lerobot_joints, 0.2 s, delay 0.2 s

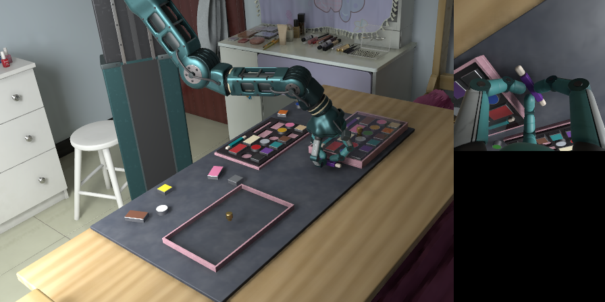R joints -53 26 66 12 -54 161, 375 422 24, 0 0 -100, -37 -93 0, 16, tips 0 -16 134, 15 9 135, -13 8 134. Torso joints 734. Base. Camera 1492 -46 730, -87 16 -47, 23 97 -10
{"j1.pos": -53.0, "j2.pos": 26.2, "j3.pos": 66.5, "j4.pos": 12.2, "j5.pos": -54.2, "j6.pos": 160.9, "grip.pos": 11, "thumb_x.pos": 0.0, "thumb_y.pos": -15.8, "thumb_z.pos": 134.3, "index_x.pos": 15.1, "index_y.pos": 8.7, "index_z.pos": 135.1, "middle_x.pos": -13.3, "middle_y.pos": 7.7, "middle_z.pos": 134.2, "t1.pos": 733.9, "forward.pos": 0.0, "left.pos": 0.0, "turn_left.pos": 0.0}

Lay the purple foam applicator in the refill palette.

{"j1.pos": -53.0, "j2.pos": 26.2, "j3.pos": 68.8, "j4.pos": 11.8, "j5.pos": -56.5, "j6.pos": 161.5, "grip.pos": 1, "thumb_x.pos": 0.0, "thumb_y.pos": -14.6, "thumb_z.pos": 133.5, "index_x.pos": 9.9, "index_y.pos": 6.2, "index_z.pos": 132.4, "middle_x.pos": -9.9, "middle_y.pos": 6.2, "middle_z.pos": 132.1, "t1.pos": 733.9, "forward.pos": 0.1, "left.pos": 0.0, "turn_left.pos": 0.0}
